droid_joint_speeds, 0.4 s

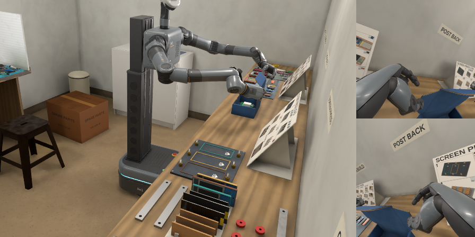R joints 44 62 -35 81 113 -39 26, 714 -228 1007, 4 86 -50, 100 -4 1, 18, tips 17 22 123, 26 70 125, 6 44 75, -13 40 67. L joints 52 50 -39 75 106 -40 28, 739 136 1006, -4 -86 -50, -100 5 0, 18, tips 17 -22 123, 26 -71 125, 6 -43 75, -13 -40 66. Torso joints 632. Base. Camera 802 -1878 1574, -28 86 -43, 94 34 7

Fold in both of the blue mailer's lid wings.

[0.05, -0.10, -0.16, 0.03, -0.03, 0.12, 0.00, 0.89, 0.000, 0.012, 0.000, 0.000, -0.010, 0.000, 0.000, 0.000, 0.000, 0.000, 0.000, 0.000, -0.04, -0.07, -0.15, 0.16, -0.20, 0.22, 0.21, 0.88, 0.000, -0.011, 0.003, -0.003, 0.013, 0.000, 0.000, 0.000, 0.000, 0.000, 0.000, 0.000, 0.001, 0.000, 0.000, 0.000]
